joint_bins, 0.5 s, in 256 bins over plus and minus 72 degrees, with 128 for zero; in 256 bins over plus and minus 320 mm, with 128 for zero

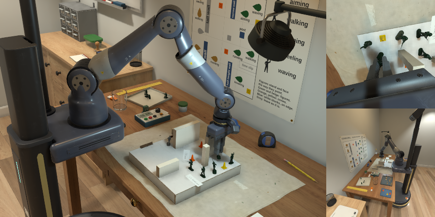R joints 42 59 78 0 43 44, 434 -334 90, -1 0 -100, -100 -8 1, 12. Torso joints 566. Base. Camera -451 -1126 861, 54 71 -45, 80 -60 2

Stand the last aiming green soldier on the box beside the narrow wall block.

128 130 127 128 127 128 50 128 128 128 128
